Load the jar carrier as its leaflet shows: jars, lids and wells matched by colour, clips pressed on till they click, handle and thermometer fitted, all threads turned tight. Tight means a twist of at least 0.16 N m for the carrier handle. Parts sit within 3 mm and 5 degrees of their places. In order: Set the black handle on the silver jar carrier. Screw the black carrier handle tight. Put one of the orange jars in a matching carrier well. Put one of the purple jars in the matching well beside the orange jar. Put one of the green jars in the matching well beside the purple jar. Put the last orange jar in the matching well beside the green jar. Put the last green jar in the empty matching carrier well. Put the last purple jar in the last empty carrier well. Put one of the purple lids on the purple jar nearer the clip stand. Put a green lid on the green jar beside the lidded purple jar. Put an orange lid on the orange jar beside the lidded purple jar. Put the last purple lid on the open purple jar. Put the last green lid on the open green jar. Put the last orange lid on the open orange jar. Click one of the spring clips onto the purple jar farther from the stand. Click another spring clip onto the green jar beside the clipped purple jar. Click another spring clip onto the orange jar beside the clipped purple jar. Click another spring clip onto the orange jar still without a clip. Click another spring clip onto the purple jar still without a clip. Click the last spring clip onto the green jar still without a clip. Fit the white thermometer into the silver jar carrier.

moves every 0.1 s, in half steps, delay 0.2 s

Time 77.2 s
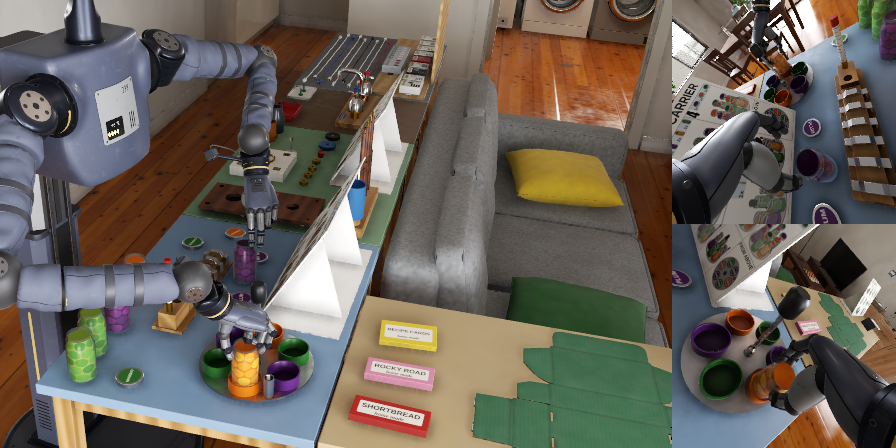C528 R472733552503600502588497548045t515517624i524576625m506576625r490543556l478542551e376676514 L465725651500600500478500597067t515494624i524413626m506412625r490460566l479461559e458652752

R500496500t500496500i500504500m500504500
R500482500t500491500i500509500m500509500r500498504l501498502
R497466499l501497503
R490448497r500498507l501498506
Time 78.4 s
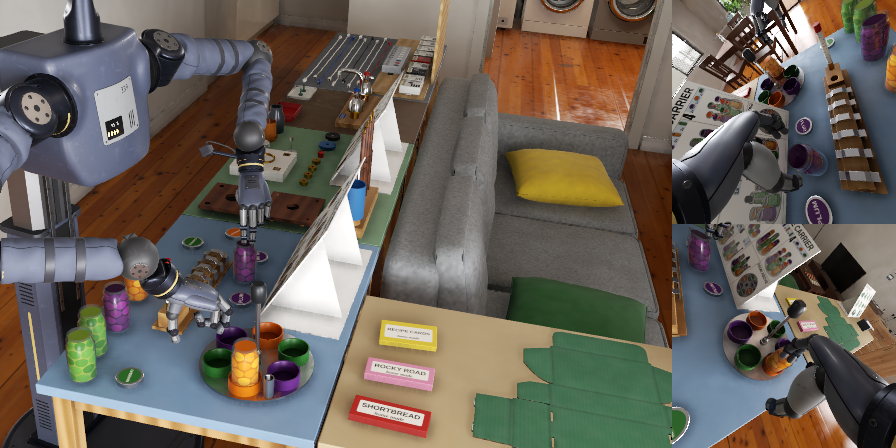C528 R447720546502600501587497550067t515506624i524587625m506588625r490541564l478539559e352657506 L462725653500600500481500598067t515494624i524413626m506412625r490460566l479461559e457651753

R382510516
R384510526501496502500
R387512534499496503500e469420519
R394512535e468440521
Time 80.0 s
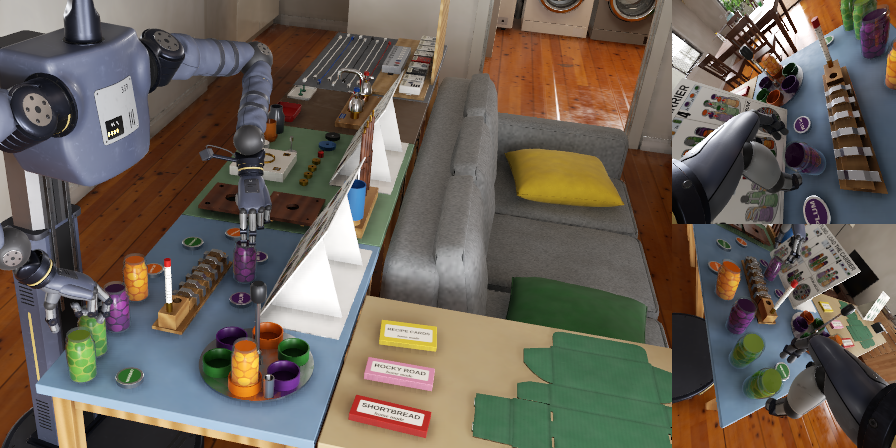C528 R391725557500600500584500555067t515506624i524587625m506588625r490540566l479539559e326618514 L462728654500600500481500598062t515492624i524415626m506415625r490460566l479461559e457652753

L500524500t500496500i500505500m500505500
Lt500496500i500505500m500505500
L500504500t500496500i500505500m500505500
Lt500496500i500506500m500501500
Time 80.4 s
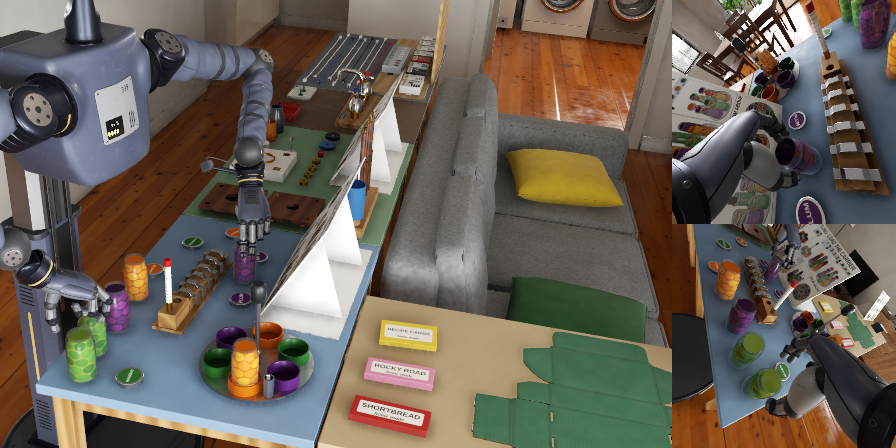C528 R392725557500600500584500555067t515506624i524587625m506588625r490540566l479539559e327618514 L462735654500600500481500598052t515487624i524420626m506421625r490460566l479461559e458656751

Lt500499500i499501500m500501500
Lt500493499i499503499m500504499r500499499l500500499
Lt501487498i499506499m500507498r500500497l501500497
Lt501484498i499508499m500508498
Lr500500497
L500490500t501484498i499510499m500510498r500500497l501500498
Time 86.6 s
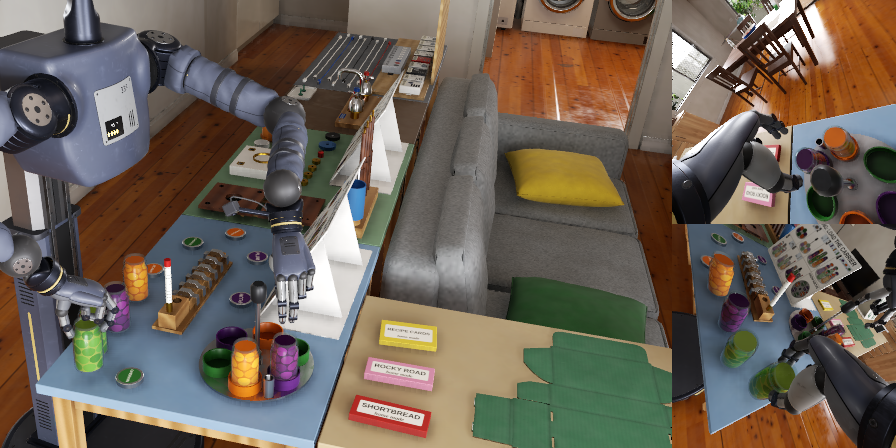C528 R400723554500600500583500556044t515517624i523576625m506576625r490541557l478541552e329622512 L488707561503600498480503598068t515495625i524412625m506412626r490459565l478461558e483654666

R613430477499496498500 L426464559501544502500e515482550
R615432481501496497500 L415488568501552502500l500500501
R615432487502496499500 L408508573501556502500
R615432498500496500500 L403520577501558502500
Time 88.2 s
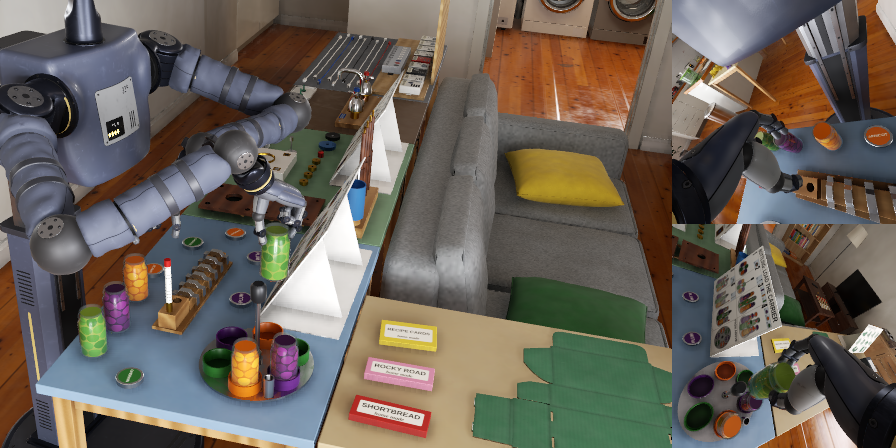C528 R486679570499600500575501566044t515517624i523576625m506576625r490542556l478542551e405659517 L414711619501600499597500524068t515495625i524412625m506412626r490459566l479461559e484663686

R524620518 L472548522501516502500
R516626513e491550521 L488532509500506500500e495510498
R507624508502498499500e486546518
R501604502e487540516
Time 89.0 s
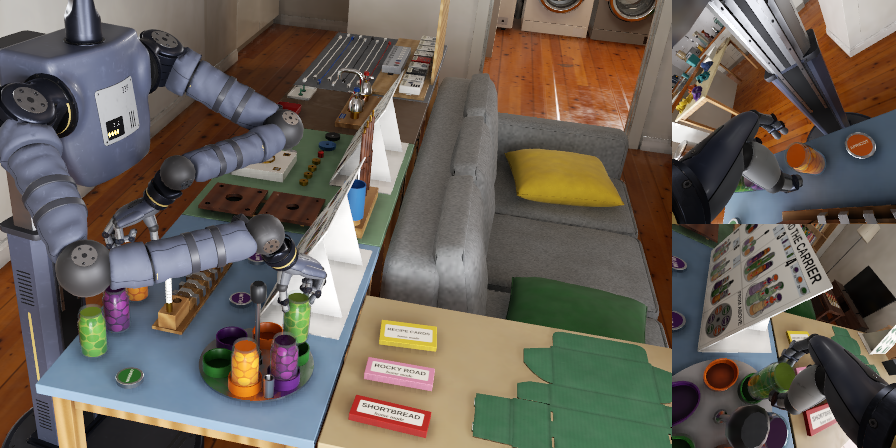C528 R495722577499600500574500567044t515517624i523575625m506576625r490542556l478542551e407676527 L403725628500600500600500499068t515495625i524412625m506412626r490459566l479461559e481671682

hold
hold
R496510500501500497500 L498516501500498500500t500496500i500505500m500505500
R493522498505500496500 L498534501
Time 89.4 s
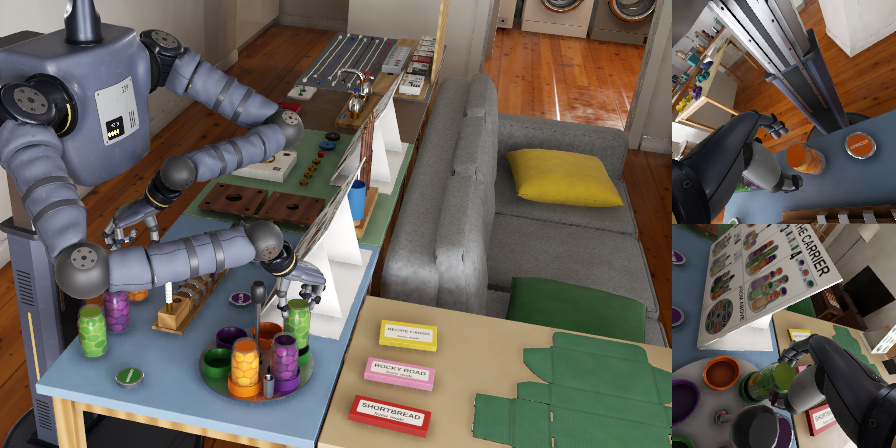C528 R495724578500600500574500567044t515517624i523575625m506576625r490542556l478542551e407677527 L403725628500600500600500500068t515495625i524412625m506412626r490459566l479461559e480671682

R493530498 L498540501i500505500m500505500
R497530499 L498536501t500496500i500505500m500506500
R500526500 L500530500i500505500
R500518500 L500524500t500496500i500505500m500506500
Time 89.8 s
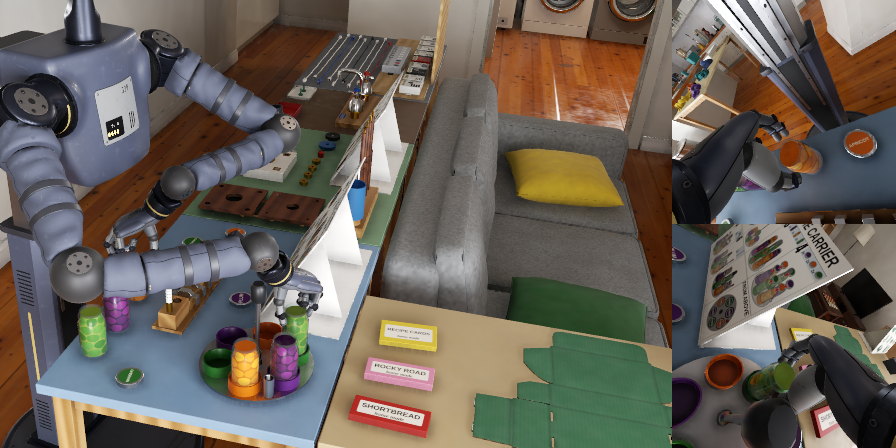C528 R494729577502600502574497567044t515517624i523575625m506576625r490542556l478542551e405680528 L402732628500600500600500500059t515491625i524418625m506417626r490459566l479461559e479674683

R500508500 Lt500496500i500505500m500502500
L498504501t500496500i499500500m500500499
R498498501 Lt500496500
Lt500496500i500498500
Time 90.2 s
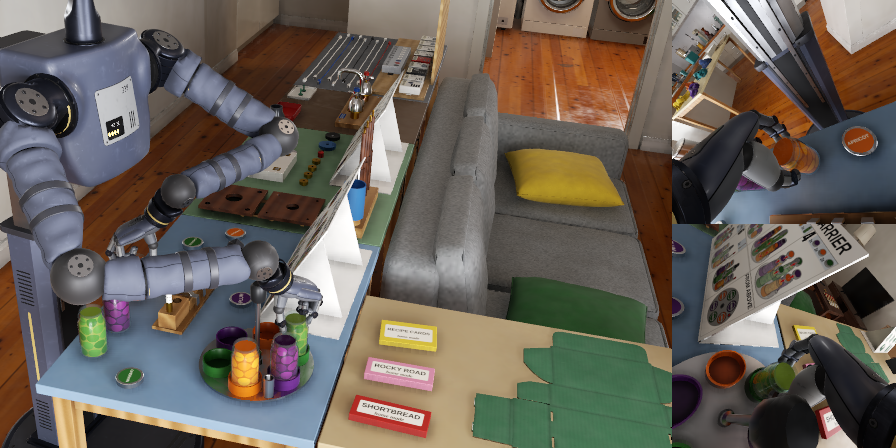C528 R495733577502600502574497567044t515517624i523575625m506576625r490542556l478542551e404681529 L402736628500600500600500500049t515486625i524423626m506422626r490459566l479461559e478676683

Lt500495500
Lt500497500i500503500m500502500
Lt500491498i499506499m500505499r500500498l500500498
Lt501486497i499509499m500508498r500500497l501500497
L500500500t501485497
Lt501485498i499509499m500508499r500500497l501499498
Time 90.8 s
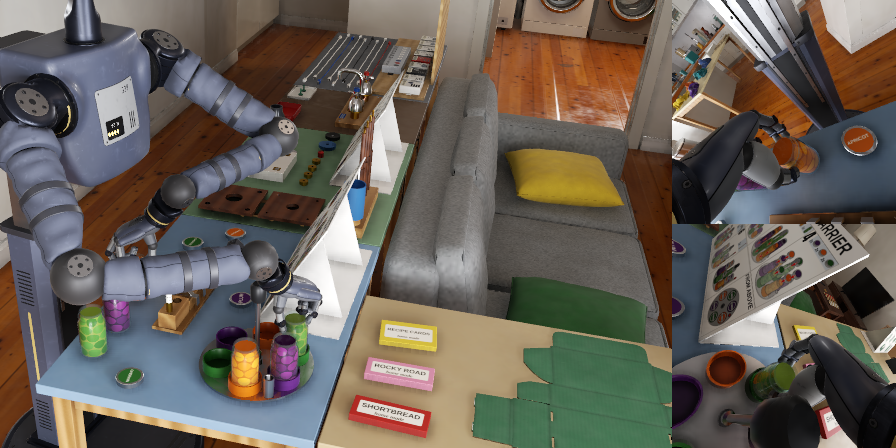C528 R494733577502600502574497567044t515517624i523575625m506576625r490542556l478542551e404681529 L402736628500600500600500500045t515483624i524422625m506422625r490459565l478461558e478676683

Lr500500497l501500498
R500500500t500513498i500494499m499494499r500501499 L500498500l500500498
R500502500t500505500i500498500m500498500r500501500 L500484500t501485497m500508498r500500497l500500498
Rt500499500i500501500m500501500r500499500 L504464499500498500500
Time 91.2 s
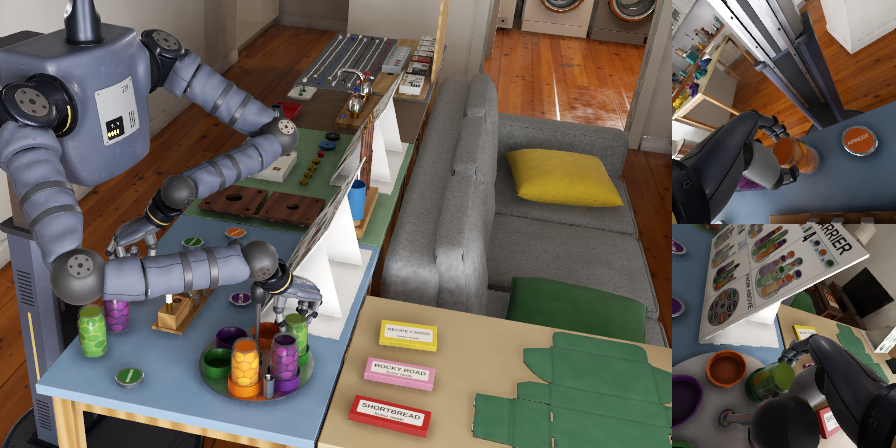C528 R494733577502600502574497567044t515517624i523575625m506576625r490542556l478542551e404681529 L402736628500600500600500500044t515482624i524423625m506423625r490460561l479460555e478676683

Rt500498500i500502500m500502500r500499500 L522436496500488500500r500499497l500499498
Rt500497500i500503500m500503500 L546414492500474500500
Rt500496500i500504500m500504500 L577418487500458500500
R501496502t500490500i500510500m500510500r500498502l500499503 L601436484500444500500r500499498l500499498
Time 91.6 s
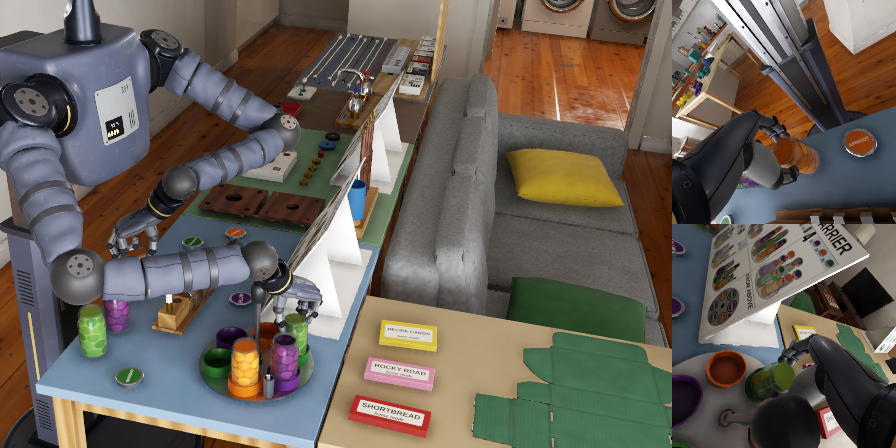C528 R494733577502600502574497567048t515515624i524578625m506578625r490542556l478542551e404682529 L406726627500600500600500507044t515482624i524424625m506423625r490459558l479459553e482670687

R501480502t500492500m500508500r500499506 L614456479500438500500e508454587
R499462498r500499505 L619470475500434500500e501460573
R492434486l501498503 L616476467500434500500r499499499
R486410471r500500502l501498503 L612476458500434500500
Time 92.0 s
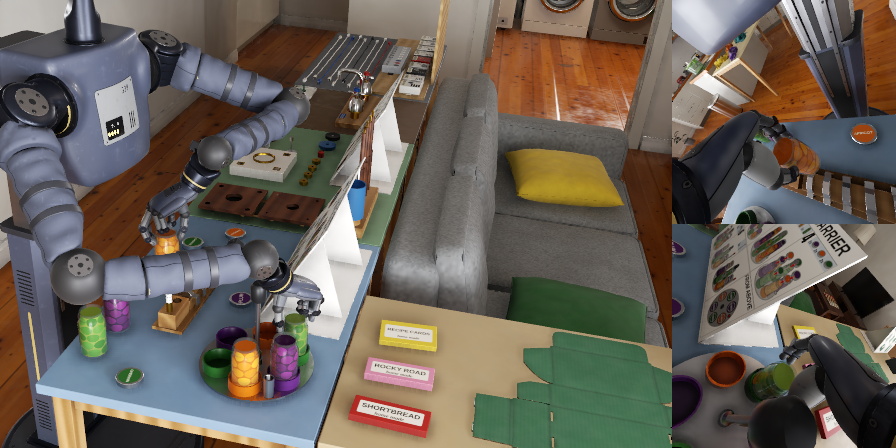C528 R495732577502600502574498567064t515507625i524586626m506586625r490540559l478541554e404681528 L425714624500600500591500542044t515482624i524424625m506423625r490458556l478458551e484662701

R476402445r500500502l501499503 L606474448499434498500
R464410424499500503500r500500502 L601476441499434498500
R455418412r500500502l500500502 L598478432500434500500
R450422410r500500502e444450451 L594480422499434498500e513486456
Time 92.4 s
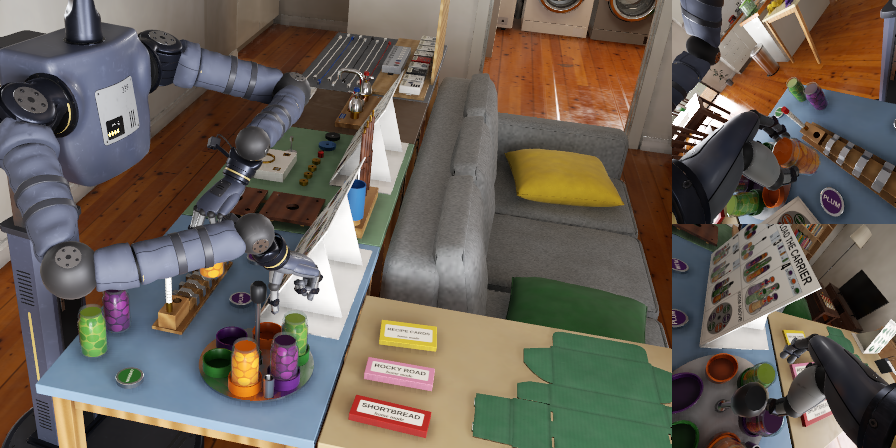C528 R492714571502600501574497567067t515506624i524588625m506587625r490540563l479539557e402674522 L450709615499600500559500581044t515482624i524424625m506423625r490458556l478458551e484657710

R439422416r500500502 L589498420501436497500e512496448
R428420425l500500501 L580522425501440497500e506510440
R418420438499500503500 L561554442499452498500
R409422450 L540580461499468498500
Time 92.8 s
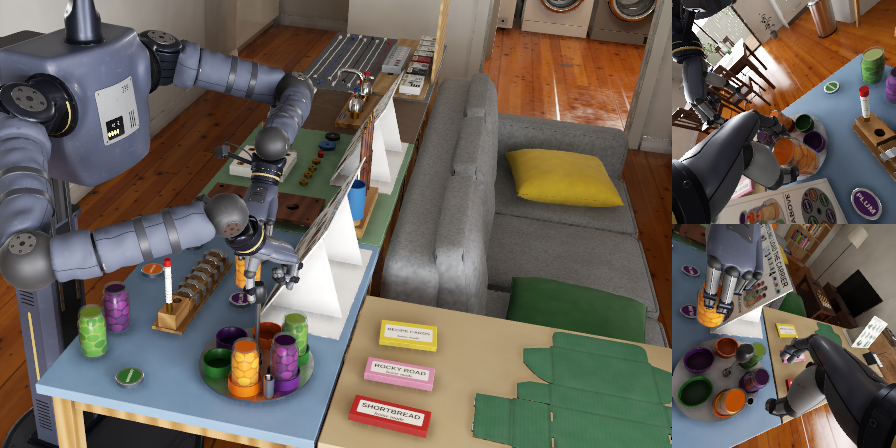C528 R481697552502600501574498567067t515505624i524588625m506587625r490540565l479539559e389663511 L471706599499600500514500599044t515482624i524424625m506423625r490458556l478458551e486655702

R407426461 L520576479499484498500
R410432469 L505552491
R430450476 L497526499
R455468483 L496508501499500498500
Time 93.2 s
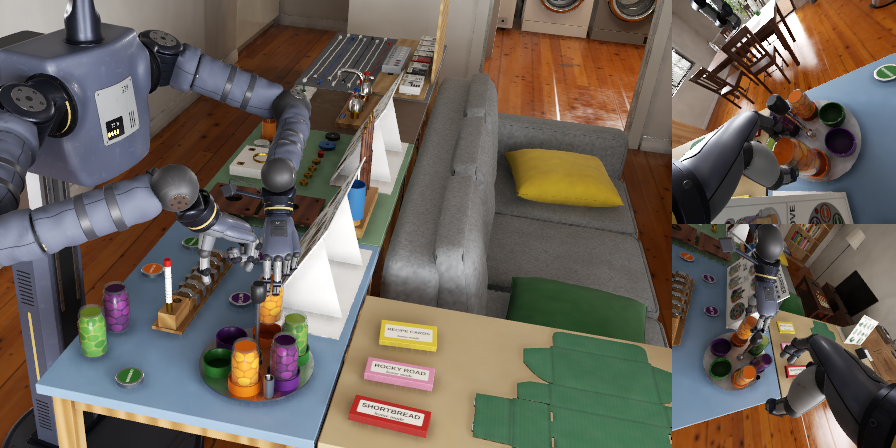C528 R462680541501600500574499567067t515505624i524588625m506587625r490540566l478539560e371653505 L481721590499600501487499599044t515482624i524424625m506423625r490457556l478458551e484663693

R479484491 L498500501
R495496498
hold
hold
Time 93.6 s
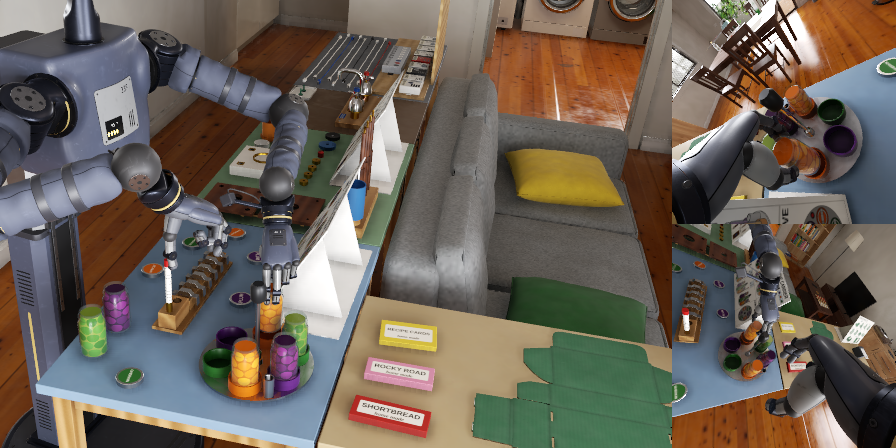C528 R451672537501600500574499567067t515505624i524588625m506587625r490540566l478539560e361647504 L481724590500600500487500599044t515482624i524424625m506423625r490457556l478458551e483665693

hold
hold
hold
R498500501
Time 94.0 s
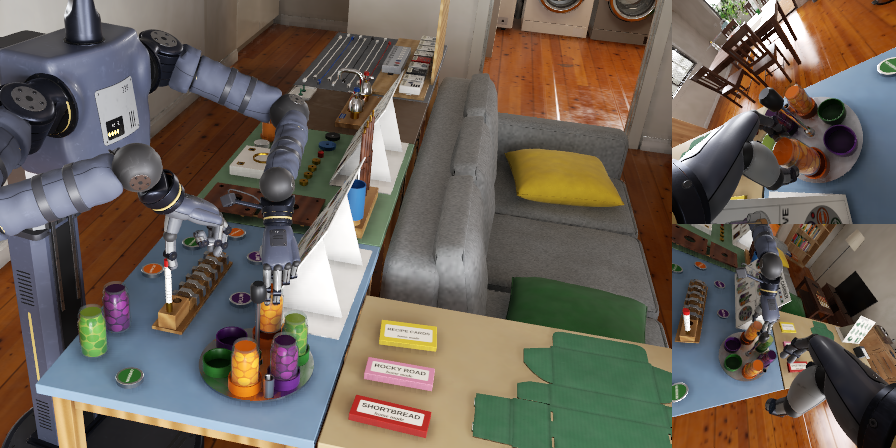C528 R451672537500600500574500567067t515505624i524588625m506587625r490540566l478539560e361647504 L481724590500600500487500599044t515482624i524424625m506423625r490457556l478458551e483665693

hold
L497496499
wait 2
L498510505497500499500
L497524508494500500500
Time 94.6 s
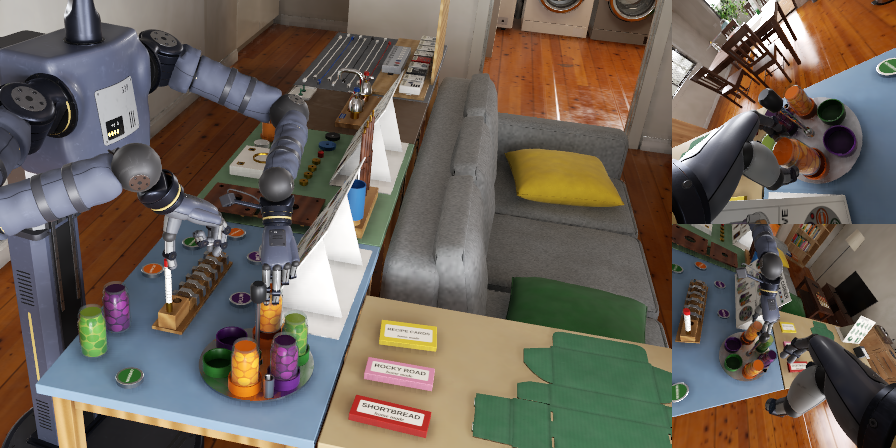C528 R451672537500600500574500567067t515505624i524588625m506587625r490540566l478539560e361647504 L480724590500600500487500599044t515482624i524424625m506423625r490457556l478458551e483665693

L498532507
L500532504
L498526501
L497518499
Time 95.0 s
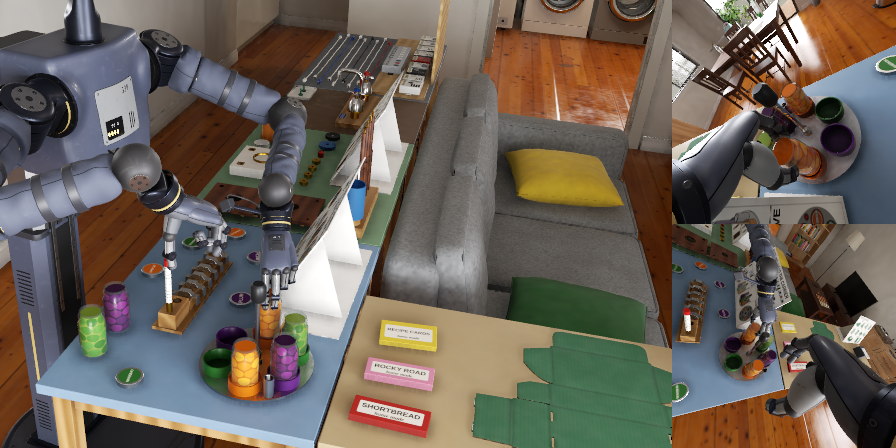C528 R451672537500600500574500567067t515505624i524588625m506587625r490540566l478539560e361647504 L480730591500600498487502599044t515482624i524424625m506423625r490457556l478458551e482669695

L500508500
hold
hold
hold
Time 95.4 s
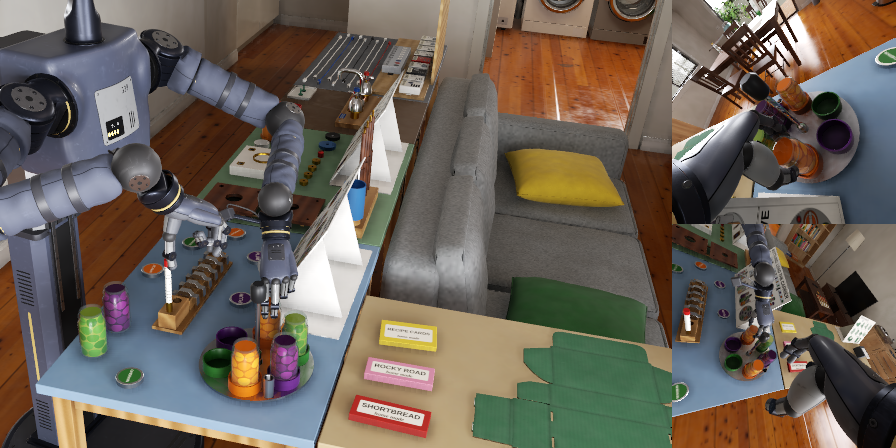C528 R451672537500600500574500567067t515505624i524588625m506587625r490540566l478539560e361647504 L480733590500600498487502599044t515482624i524424625m506423625r490457556l478458551e481671695

R488508509498494501500 L500502500t500489498i500505499m500506498
R473522519498486501500 Lt500496500i500502500m500502500
R452542532500474500500 L498502501t500501500i500499500m500499500
R433558543502462499500 Lt500502500i500498500m500497500
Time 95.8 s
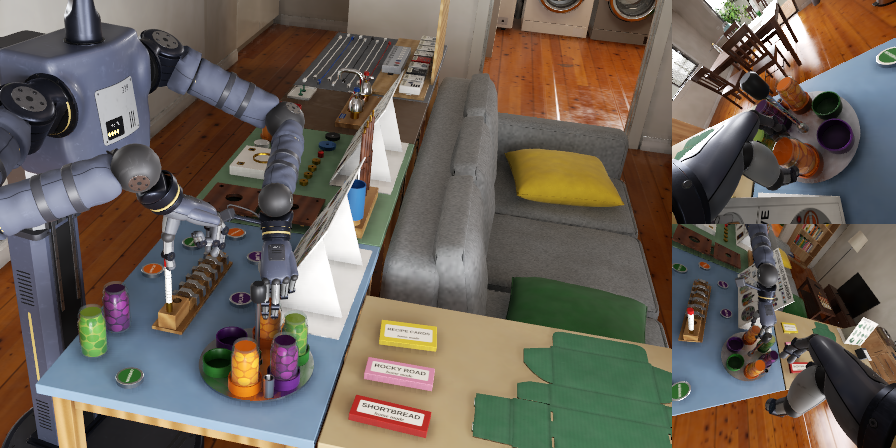C528 R449674538500600500572500570067t515505624i524588625m506587625r490540566l478539560e360647504 L480734590500600497487503599044t515482624i524424625m506424625r490457556l478458551e481671695

R421568550500456500500 L498500501t500503500i500496500m500496500
R416574554500454500500 L500494500t500504500i500496500m500495500
R415574557501454502500 L500480500t500510500i500491500m500491500r500500503l500502504
R417574556501454502500 L499464503m500493500r500501504l500501503e510478505
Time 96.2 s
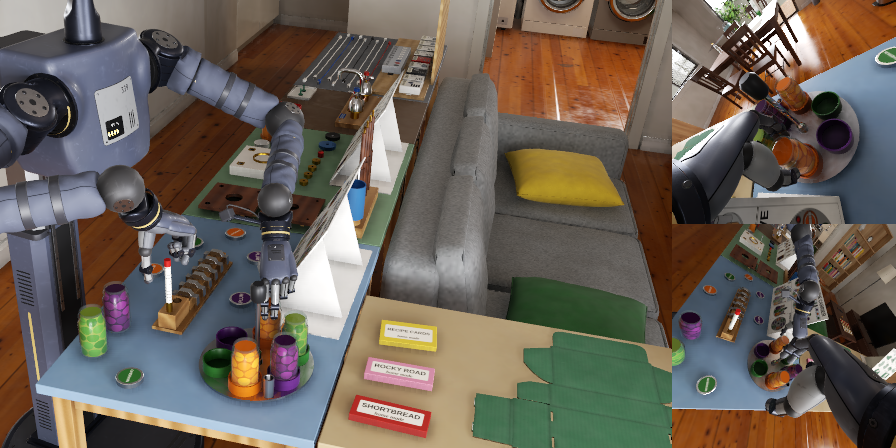C528 R434687548500600499549500587067t515505624i524588625m506587625r490540566l478539560e351645504 L480734590500600498487502599050t515485624i524421625m506420625r490457556l478458551e481671694

R417574556500452500500 L495446510r500502507l501502506e513468512
R415574557500452500500 L488434524t500502500r500501504l501500503
R415574557501454502500 L472442554r500500504l500500503
R417574556501454502500 L457462588502500499500r500500502l500500502
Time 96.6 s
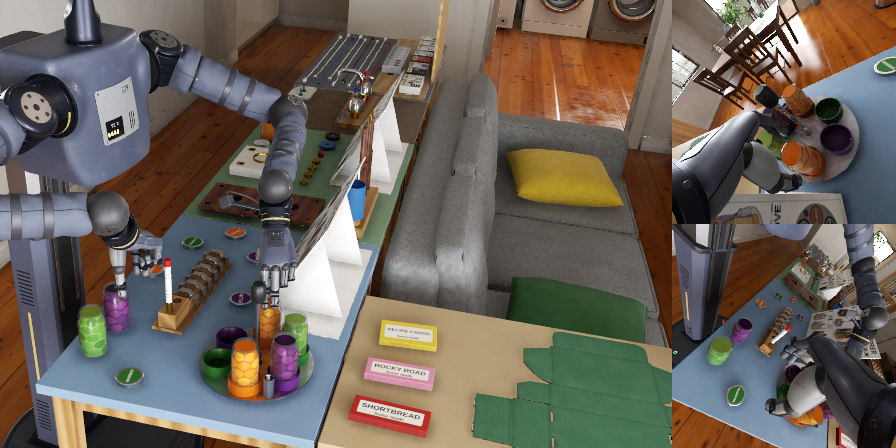C528 R416703560500600499516501599067t515505624i524588625m506587625r490540566l478539560e344643506 L479724592500600497487503599067t515494624i524413625m506412625r490459561l478460556e483667696

R421570555500456500500 L456480607r500500502
R427562550500460500500 L466488615503500501500r500500502
R446546536500470500500 L487492619l501500501
R466528522501480502500 L508494619r500501501e455454614
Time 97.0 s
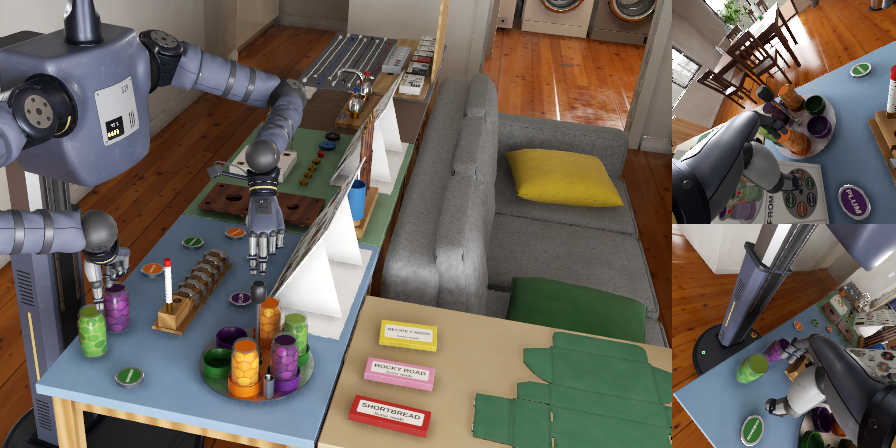C528 R398719572500600500482501598067t515505624i524588625m506587625r490540566l478539560e344647506 L471717611501600498487502599067t515494624i524413625m506412625r490459564l478460558e481662712

R485514510 L527496612503500501500r500501501
R494504502500498500500 L535494600
L529496573503500501500
L518498545
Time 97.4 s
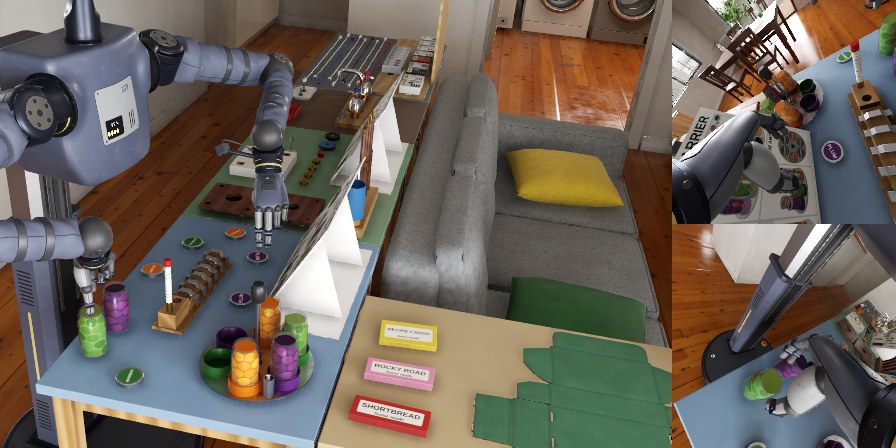C528 R392725576500600500470500595067t515505624i524588625m506587625r490540566l478539560e345653507 L474715636501600499486501599067t515494624i524413625m506412625r490460566l479460559e472654737

R502500499 L510500520
hold
hold
L500500500
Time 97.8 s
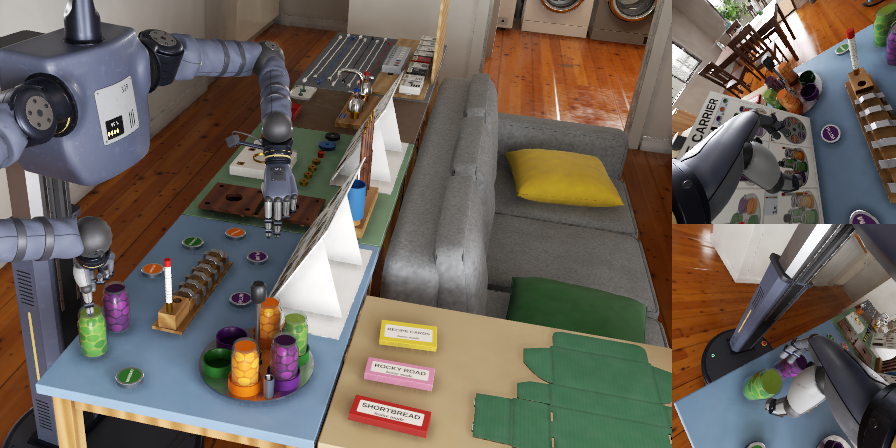C528 R391725576500600500469500595067t515505624i524588625m506587625r490540566l478539560e345652507 L477714645500600500486500599067t515494624i524413625m506412625r490460566l479460559e465649746

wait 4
L501502502
hold
L500500500
hold
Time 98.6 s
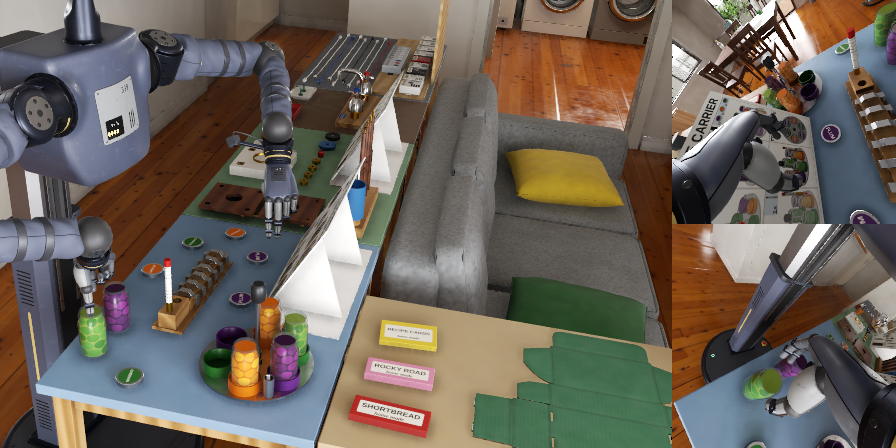C528 R392725576500600500469500595067t515505624i524588625m506587625r490540566l478539560e345652507 L478715645500600500486500599067t515494624i524413625m506412625r490460566l479460559e465649746

R500510500t500505500i500495500m500495500
R502526499
R502536499i500495500m500495500
R500538500t500504500i500495500m500495500
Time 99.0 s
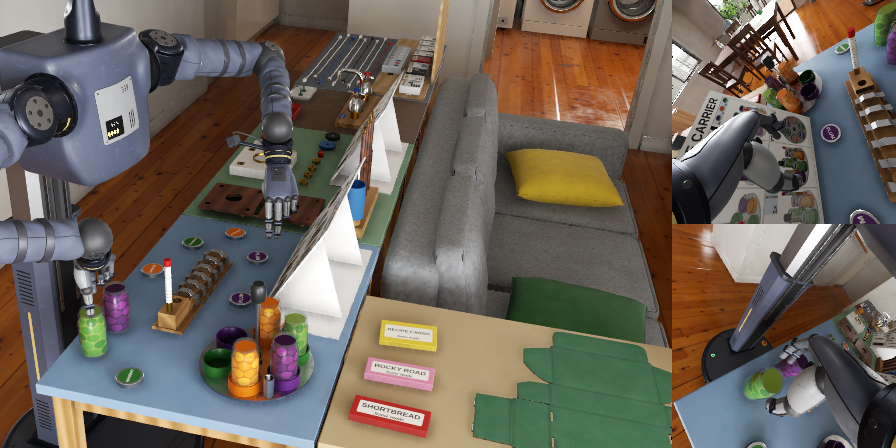C528 R392727576500600500469500595060t515509625i524584625m506584625r490540566l478539560e345654507 L478715645500600500486500599067t515494624i524413625m506412625r490460566l479460559e465649746

R500534500t500504500i500495500m500495500e509514501
R500528500t500504500i500495500m500495500
R500518500t500504500i500495500m500495500
Rt500504500i500495500m500495500
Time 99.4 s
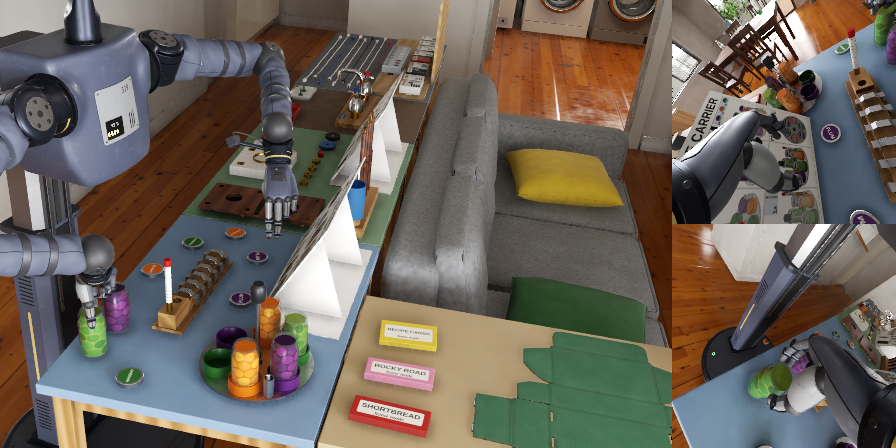C528 R392734576500600500470500595051t515513624i524579625m506579625r490540566l478539560e346657508 L477715645500600500486500599067t515494624i524413625m506412625r490460566l479460559e465650746

Rt500499500i500499500m501500500
Rt500506499i500498499m500498499r500500499
Rt501512498i499495499m500495498r500500497l501501498
Rt501517498i499492499m500492498
Rt501515498r500500497l501501497
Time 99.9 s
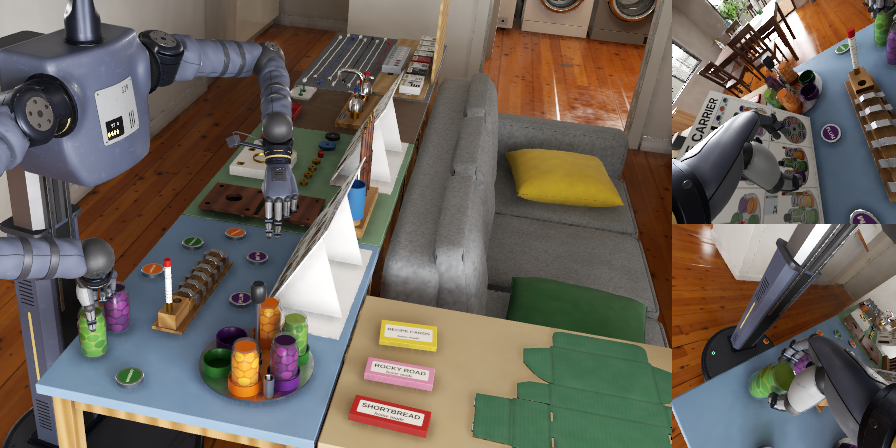C528 R392736576500600500469500595046t515516624i524576625m506576625r490540565l479539559e347658508 L478715645500600500486500599067t515494624i524413625m506412625r490460566l479460559e465650746

R502492499t501516498i499491499m500491498r500500497
R502476499l500500498
R522458496500510500500r500500497l500500498
R557446493500524500500l500500498
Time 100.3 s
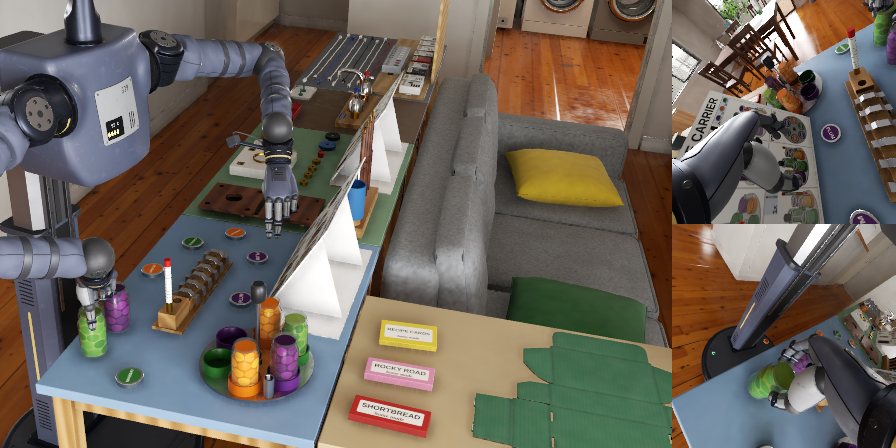C528 R392734576500600500470500595044t515517624i524575625m506575625r490540561l479540556e347657508 L478715645500600500486500599067t515494624i524413625m506412625r490460566l479460559e465650746

R588450489500538500500r500501497l500501498
R612466484500548500500
R624480481500552500500r500501498l500501498
R626484481500554500500
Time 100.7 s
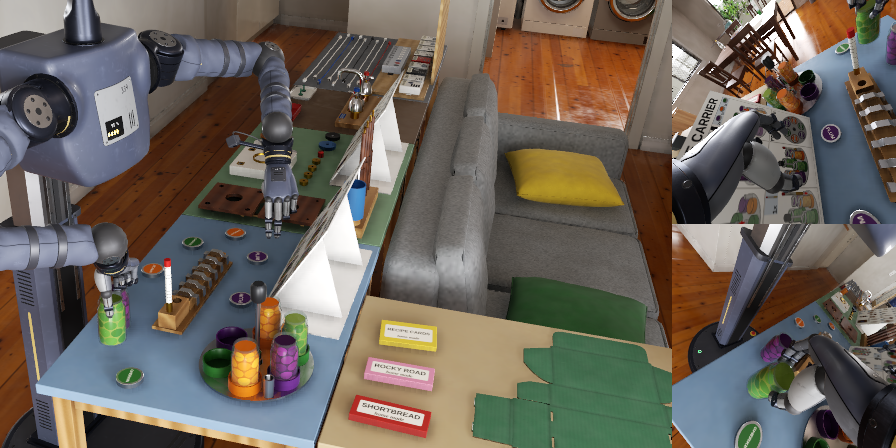C528 R406725574500600500490500600044t515517624i524575625m506575625r490541559l479540554e349656507 L477715645500600500486500599067t515494624i524413625m506412625r490460566l479460559e465650746

R624486481499556498500
R624486481499556498500r499501499l500501498
R624488481499552498500
R618496484499550498500e563528514
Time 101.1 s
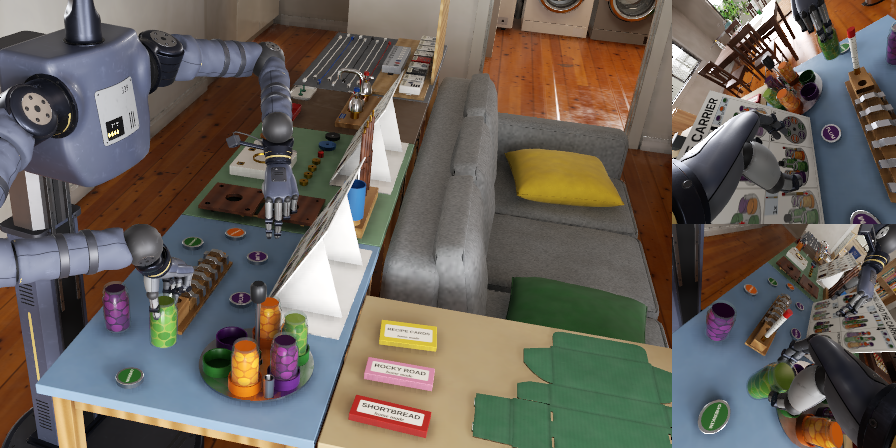C528 R433722570499600500531500595044t515517624i524575625m506575625r490541557l478541552e359664508 L478715644500600500486500599067t515494624i524413625m506412625r490460566l479460559e465650746

R594508487499542498500r500501499
R557518491499526498500
R526518496499512498500
hold
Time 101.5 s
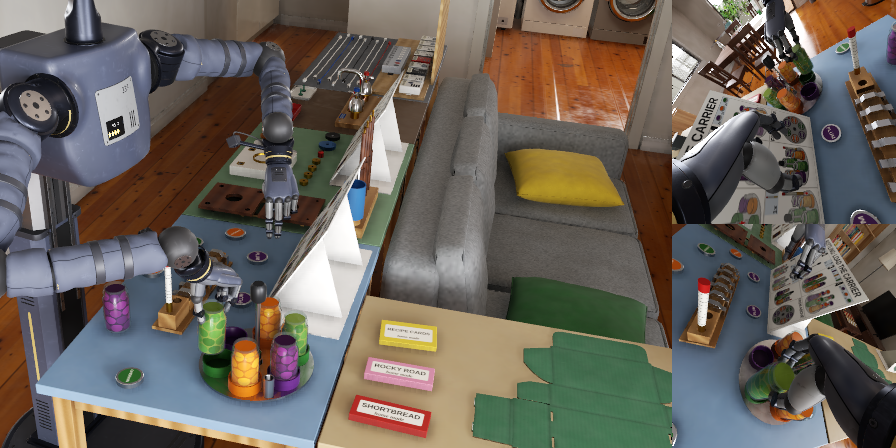C528 R456722566499600501561500580044t515517624i524575625m506575625r490542556l478542551e372671511 L478715645500600500486500599067t515494624i524413625m506412625r490460566l479460559e465650746

hold
hold
hold
R499512498499500496500
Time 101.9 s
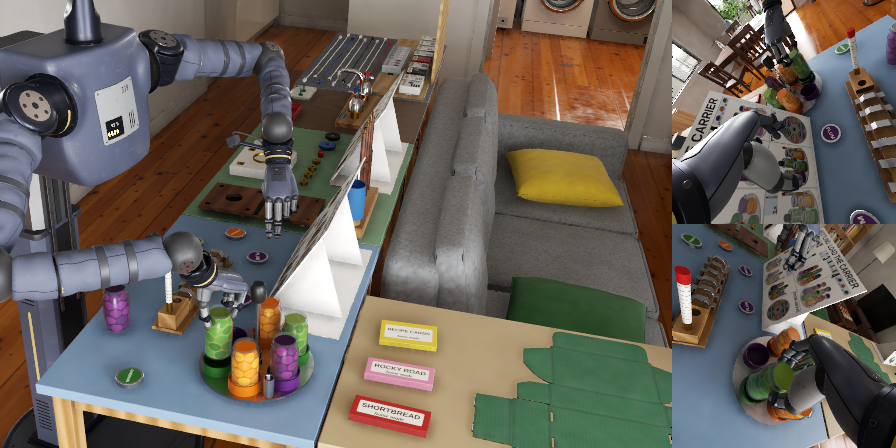C528 R458724566500600500563500578044t515517624i524575625m506575625r490543556l478542550e373673512 L478715645500600500486500599067t515494624i524413625m506412625r490460566l479460559e465650746

R499524496499500492500
R497532497
R497532499501500497500
R500526500
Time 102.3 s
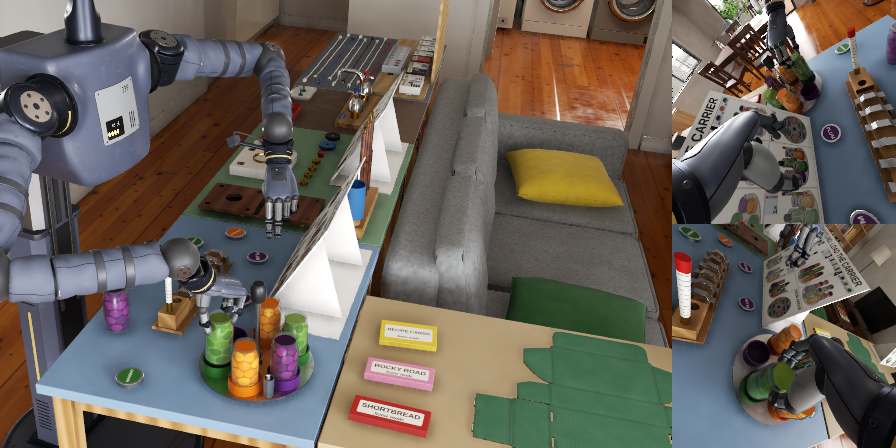C528 R458728565503600500563498578044t515517624i524575625m506575625r490543556l478542550e372673512 L478715645500600500486500599067t515494624i524413625m506412625r490460566l479460559e465650746

R500518500
hold
R498502501
hold
